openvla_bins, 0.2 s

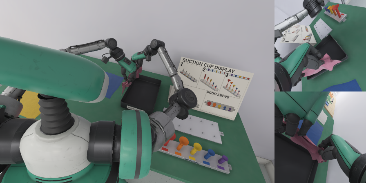R -7 -148 869, -7 63 77, -94 -30 16, 0, tips 12 49 120, 22 55 126, 2 56 126, -12 48 121, -27 50 110. L -51 -64 762, -8 66 74, -95 -29 15, 0, tips 16 -37 125, 22 -51 126, 9 -51 125, -13 -49 123, -28 -49 109. Base. Camera 619, 11 -74 -67

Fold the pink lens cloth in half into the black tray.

112 125 133 139 130 125 0 128 128 128 128 128 128 128 128 128 128 128 128 128 128 128 112 127 134 136 130 128 0 128 128 128 128 128 128 128 128 128 128 128 128 128 128 128 128 128 128
